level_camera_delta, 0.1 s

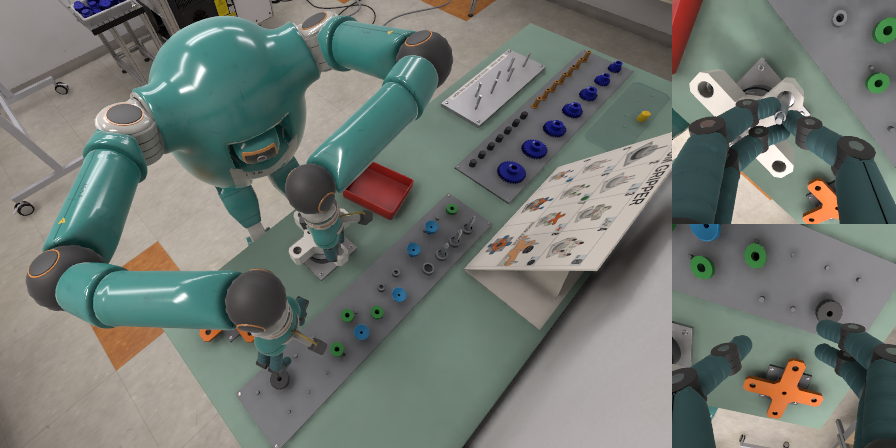R -114 627 123, 0 100 0, -43 1 -90, 55, tips 0 -37 146, 12 35 147, -12 35 147. L -34 626 311, 10 99 11, -1 12 -99, 0, tips 0 7 145, 12 -11 147, -12 -1 144. Base. Camera 756, -4 87 50, 100 5 0

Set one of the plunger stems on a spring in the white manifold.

R500500500500500500501t500500500i500500500m500500500 L500503500500500500501t500490496i500516493m500504498 B500500500
